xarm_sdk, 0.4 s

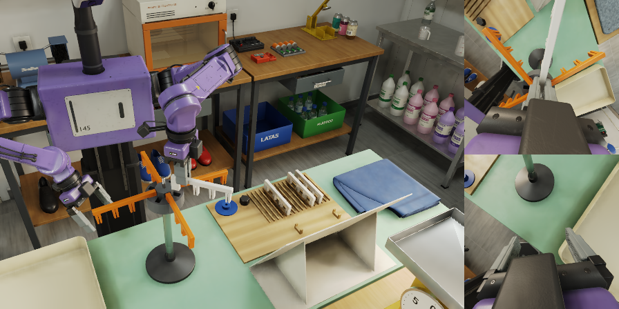R 391 -61 130, 35 44 -83, 78 -62 -1, 94. L 558 158 358, 0 0 -100, 80 -60 0, 11. Base. Camera 1311 -13 1006, -74 29 -60, 34 94 3
right.set_servo_cartesian([390.9, -61.1, 130.0, -179.6, -34.0, 51.1])
right.set_gripper_position(850)
left.set_servo_cartesian([557.7, 158.0, 357.9, -179.7, 0.1, 52.9])
left.set_gripper_position(98)
base.move(0.0, 0.0, 0.0)

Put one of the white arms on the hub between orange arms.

right.set_servo_cartesian([390.8, -61.1, 130.0, -179.6, -34.0, 51.1])
left.set_servo_cartesian([556.5, 158.1, 342.0, -179.7, 0.1, 52.9])
left.set_gripper_position(0)
base.move(0.0, -0.1, 0.0)
